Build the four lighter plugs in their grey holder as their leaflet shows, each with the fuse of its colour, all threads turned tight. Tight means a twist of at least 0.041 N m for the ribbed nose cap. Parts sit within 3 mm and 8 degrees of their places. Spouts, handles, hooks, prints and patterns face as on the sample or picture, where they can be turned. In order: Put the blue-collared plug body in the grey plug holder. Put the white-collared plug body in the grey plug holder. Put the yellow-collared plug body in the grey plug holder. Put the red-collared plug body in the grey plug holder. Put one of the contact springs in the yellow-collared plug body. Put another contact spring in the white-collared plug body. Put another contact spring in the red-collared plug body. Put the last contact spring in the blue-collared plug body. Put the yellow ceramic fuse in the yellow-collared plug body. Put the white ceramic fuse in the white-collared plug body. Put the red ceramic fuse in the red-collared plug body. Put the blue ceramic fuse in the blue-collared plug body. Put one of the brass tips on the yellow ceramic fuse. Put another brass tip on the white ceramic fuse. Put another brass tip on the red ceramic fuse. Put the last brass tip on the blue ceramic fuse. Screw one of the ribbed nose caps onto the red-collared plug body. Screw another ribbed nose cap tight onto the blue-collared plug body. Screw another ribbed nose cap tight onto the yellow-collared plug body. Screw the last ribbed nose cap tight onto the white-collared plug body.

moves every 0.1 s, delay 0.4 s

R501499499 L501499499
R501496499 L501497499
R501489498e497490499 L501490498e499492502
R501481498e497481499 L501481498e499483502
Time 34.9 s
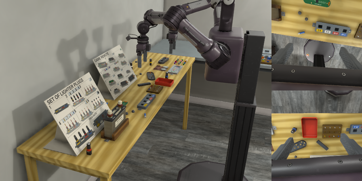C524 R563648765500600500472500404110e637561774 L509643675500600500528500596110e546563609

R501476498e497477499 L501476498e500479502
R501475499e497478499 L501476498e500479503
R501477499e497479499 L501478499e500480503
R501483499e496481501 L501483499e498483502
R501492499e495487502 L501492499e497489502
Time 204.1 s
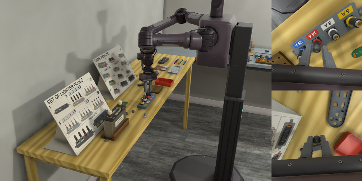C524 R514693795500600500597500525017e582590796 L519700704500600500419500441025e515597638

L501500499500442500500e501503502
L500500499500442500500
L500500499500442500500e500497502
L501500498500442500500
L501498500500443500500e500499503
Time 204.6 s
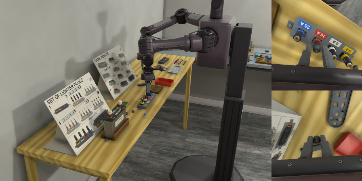C524 R514693795500600500597500525017e582590796 L519700704500600500517500402025e516605635

L502500499500442500500e500499503
L501499499500446500489e500497505
L501499499500467500500
L500499499500489500500
L501500499500498500500
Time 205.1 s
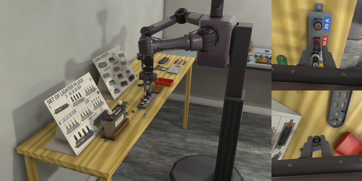C524 R514693795500600501597500525017e582590796 L519700704500600500596500472025e516605635

hold
hold
L501499499500505500500e500497504
L501499499500525500496e499490503
L501500499500546500500
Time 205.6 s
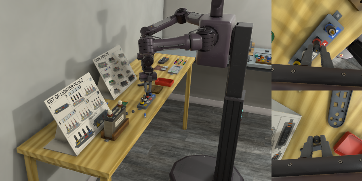C524 R514693795500600500597500525017e582590796 L519700704500600500597500524018e516604636

L501500499500555500500
L501500499500557500500e500486508
L501500499500558500500
L501500499500558500500
L501499499500558500500
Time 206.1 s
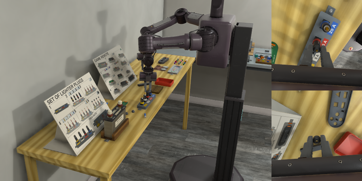C524 R514693795500600501597500525017e582590796 L519700704500600500599500487017e515601637

L501500499500557500500e501484508
L501500499500557500500
L501500499500557500500
L501500499500558500500e504483512
L501500499500558500500
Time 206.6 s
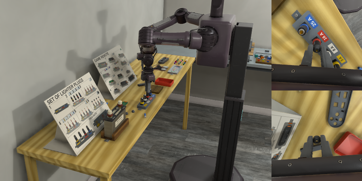C524 R514693795500600500597500525017e582590796 L519700704500600500532500405017e516593640

L501500499500557500500e502494506
L501500499500557500500e500501501
L501500498500558500500e500502501
L501500499500558500500e500502502
L500500499500557500500e499503499
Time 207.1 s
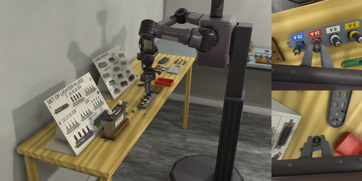C524 R514693795500600501597500525017e582590796 L519700704499600500430500429017e517583646

L501500499500557500500e500500501
L501500499500558500500e500501501
L500500499499557500500
L500500499499557500500
L501500499500554500510
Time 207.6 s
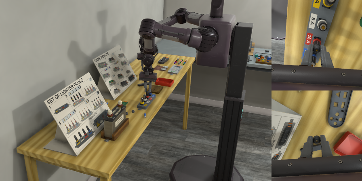C524 R514693795500600500597500525017e582590796 L519700704499600500405499531017e517583646

L501500499500535500508
L501500499500514500500
hold
hold
L500499499
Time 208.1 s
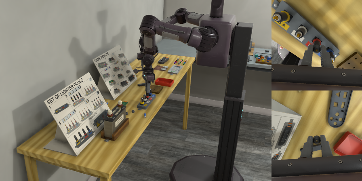C524 R514693795500600500597500525017e582590796 L519700704500600500483500599017e519578650

hold
hold
hold
L501499499500476500500
L501499499500451500500
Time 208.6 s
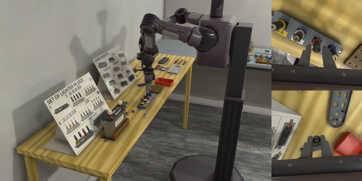C524 R514693795500600500597500525017e582590796 L519700704500600500495500600025e519578650

L500500498501443500500
L500500498501442500500
L501499499500442500500
L501499499500443500500
L501500499500442500500
L501500499500442500500
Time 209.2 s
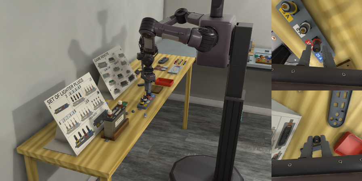C524 R514693795500600500597500525017e582590796 L519700704500600500440500580025e517583646

Re496501497 L501499499500442500500e499514495
L500499499500442500500
L500499499500442500500
L501500499500442500500
L501500500500442500500
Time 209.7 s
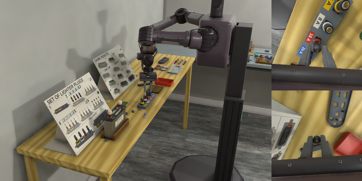C524 R514693795500600500597500525017e582590796 L519700704500600500402500482025e516593640

L501500499500442500500e501513499
L501499499500442500500
L501499499500443500500
L501500499500443500500e500503501
L501500499500442500500
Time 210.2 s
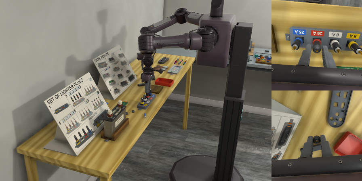C524 R514693795500600500597500525017e582590796 L519700704500600500474500404025e516601636

L501499499500442500500e500499504
L501499499500442500500e500498503
L501499499500442500500e500498504
L501500499500442500500
L500499499500442500500e500500502
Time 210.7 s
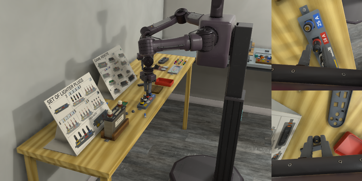C524 R514693795500600501597500525017e582590796 L519700704500600501575500434025e516606635

L501500498500446500489e500499503
L501499499500467500500
L501499499500489500500
hold
hold
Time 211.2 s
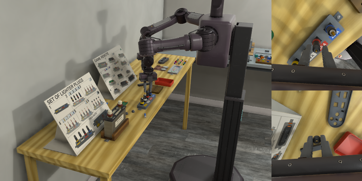C524 R514693795500600500597500525017e582590796 L519700704500600500592500538025e516605635

hold
L501499499501504500496
L501500499501525500500
L501500499500546500500e499489507
L501499500500555500500
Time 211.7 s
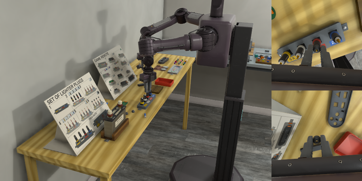C524 R514693795500600500597500525017e582590796 L519700704500600500577500564017e516605635

L501500500500557500500
L501500499500557500500e499486509
L501500498500558500500
L501499499500558500504
L501499499500558500500e501484510
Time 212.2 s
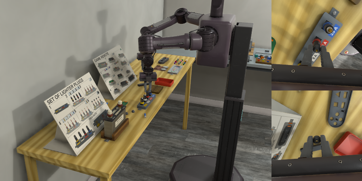C524 R514693795500600501597500525017e582590796 L519700704500600500600500500017e516601636

L501499499500558500500
L501499499500558500500
L501499499501557501500e503486511
L501500499501558500500
L500500499500559500500
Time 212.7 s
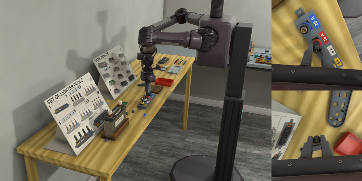C524 R514693795500600500597500525017e582590796 L519700704500600500545500411018e516593640

L500499499500558500500e503492509
L501499499500559500500e501499504
L501499499500558500500e500500501
L501499499501557500500e500501501
L501500499500559500500e500499501
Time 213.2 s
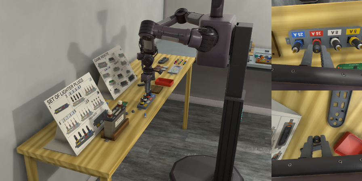C524 R514693795500600501597500525017e582590796 L519700704500600500442500419018e517585645

L501500499500559500500e501500504
L501500499500558500500e500502501
L501500499500558500500e499504499
L501500499500554500500e500501502
L501500499500534500500
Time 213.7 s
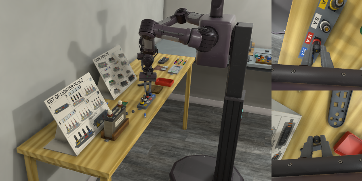C524 R514693795500600500597500525017e582590796 L519700704500600500401500515018e517583646

L501500499500513500500
hold
hold
L501499499500522500500
L501499499500540500500
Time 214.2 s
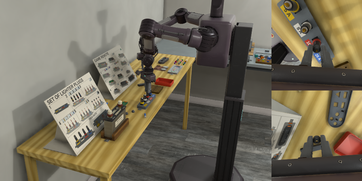C524 R514693795500600500597500525017e582590796 L519700704500600500445500584018e517583646

L500499499500529500500
L500499499500511500500
hold
hold
hold
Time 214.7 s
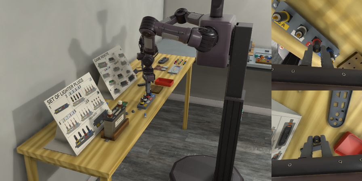C524 R514693795500600500597500525017e582590796 L519700704500600500478500598018e518581648

hold
hold
hold
L501499500
hold
hold
L501499500501501500511
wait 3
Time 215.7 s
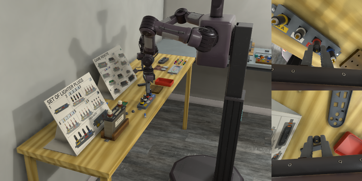C524 R514693795500600500597500525017e582590796 L519700704500600500482500598017e518580649

hold
hold
L500495498500499500500
L500486498500496500500
L499483496500487500500
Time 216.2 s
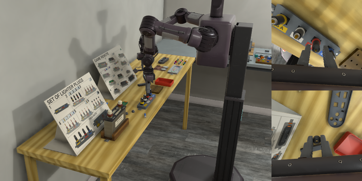C524 R514693795500600500597500525017e582590796 L519700705500600500483500598028e518580649

L497486493500475500500
R501498495500496500500 L495492489500464500504
R502498489500488500500 L492496486500456500500
R503498479500477500500 L491498484500452500500
R503498470500465500500e496500497 L490499484500451500500
